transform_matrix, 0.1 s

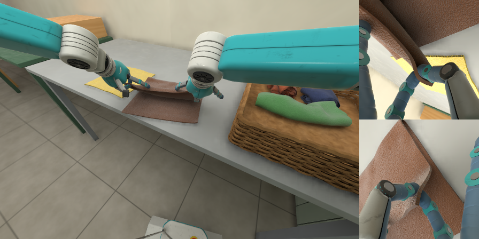R 547 39 81, 64 9 -77, -77 4 -64, 0, tips 0 -8 120, 83 0 119, 0 2 117, -75 0 122. L 548 306 81, 64 1 -77, -77 1 -64, 0, tips 0 6 120, 76 0 122, 0 -5 120, -84 0 118. Base. Head 13 46. Camera 155 18 341, 68 15 -72, 22 -98 0
right matrix: 0.025 -0.771 0.636 0.547 -0.995 0.042 0.090 0.039 -0.096 -0.636 -0.766 0.081; gripper: 0.000; thumb: 0.000 -0.008 0.120; index: 0.083 0.000 0.119; middle: 0.000 0.002 0.117; ring: -0.075 0.000 0.122
left matrix: 0.002 -0.767 0.642 0.548 -1.000 0.009 0.014 0.306 -0.017 -0.642 -0.767 0.081; gripper: 0.000; thumb: 0.000 0.006 0.120; index: 0.076 0.000 0.122; middle: 0.000 -0.005 0.120; ring: -0.084 0.000 0.118
base: 0.000 0.000 0.000
head: 0.221 0.798

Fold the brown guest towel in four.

right matrix: 0.017 -0.769 0.639 0.535 -0.997 0.038 0.072 0.039 -0.079 -0.639 -0.766 0.072; thumb: 0.000 0.011 0.107; index: 0.085 0.000 0.117; middle: 0.000 -0.018 0.099; ring: -0.076 0.000 0.122
left matrix: 0.003 -0.764 0.646 0.537 -1.000 0.010 0.016 0.306 -0.018 -0.646 -0.763 0.072; thumb: 0.000 -0.013 0.106; index: 0.076 0.000 0.121; middle: 0.000 0.022 0.097
